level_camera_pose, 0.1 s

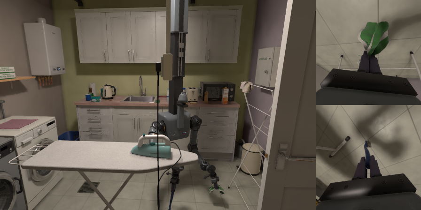R 144 1193 1511, -14 96 -23, 49 27 83, 14. L 604 1266 1642, 29 95 -11, 37 0 93, 6. Base. Camera 1497, 0 23 97, 100 0 0
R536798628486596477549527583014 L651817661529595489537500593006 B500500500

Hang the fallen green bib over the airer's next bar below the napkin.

R536798628486596477549527583000 L656806654536592487536500593006
